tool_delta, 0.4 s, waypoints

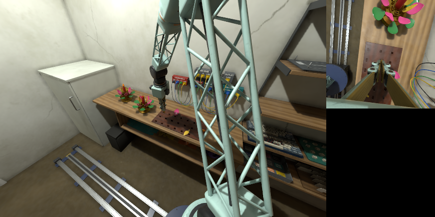R 2 544 735, 9 98 18, 45 -20 87, 2. Base. Head -20 37. Camera 682, 0 60 80, 100 0 0

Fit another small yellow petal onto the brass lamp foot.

R651522445502506459498 B500500500
